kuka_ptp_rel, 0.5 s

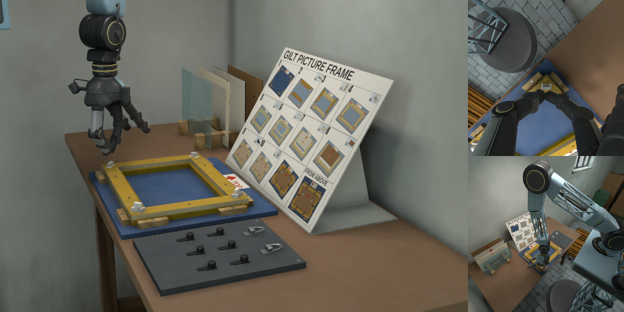R joints -25 58 -2 135 -6 -13 -10, 409 151 79, 0 0 -100, 77 64 0, 0, tips 0 -13 176, 30 126 156, 0 8 176, -30 126 156. Torso joints 820. Base. Camera 26 -1308 538, 42 85 -31, 90 -45 0

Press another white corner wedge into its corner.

PTP_REL {A1 11.75, A2 -0.59, A3 -0.55, A4 4.54, A5 0.37, A6 -4.08, A7 12.41}
SET_torso({t1 0.9})
